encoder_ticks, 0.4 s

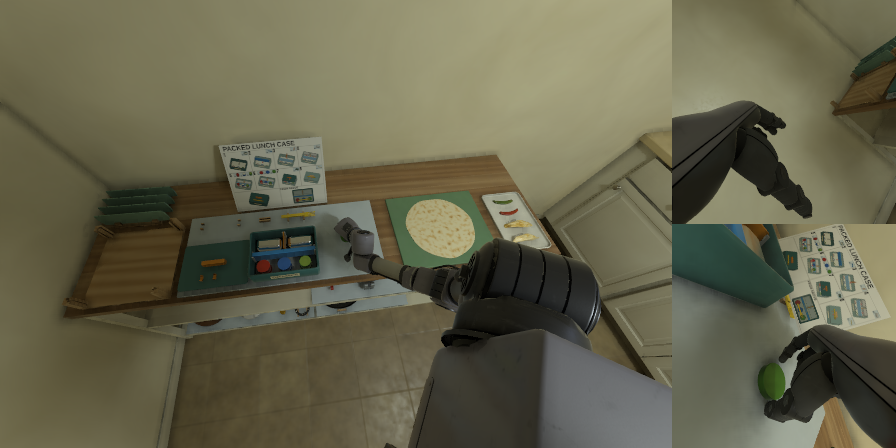R joints -10 20 68 -30 -29 42, 376 -518 36, -4 -37 -93, 96 -28 8, 38, tips 15 10 125, 24 83 126, 5 43 74, -11 40 66, -27 38 60. L joints -32 7 139 153 41 -159, 386 238 296, 52 30 -80, -83 -7 -56, 96, tips 15 12 123, 26 -105 124, 5 -106 125, -16 -106 122, -40 -102 103. Torso joints 795. Base. Camera 191 -60 953, 23 -45 -86, -89 -46 0
1932,2274,2823,1707,1724,2527,38,15,10,125,24,83,126,5,43,74,-11,40,66,-27,38,60,1689,2132,3625,3784,2516,243,96,15,12,123,26,-105,124,5,-106,125,-16,-106,122,-40,-102,103,795,0,0,2048

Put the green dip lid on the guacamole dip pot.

1938,2270,2798,1686,1741,2546,38,15,10,125,24,83,126,5,44,74,-11,40,66,-27,38,59,1688,2133,3626,3784,2516,244,96,15,12,123,26,-105,124,5,-106,125,-16,-106,122,-40,-102,103,795,0,0,2048
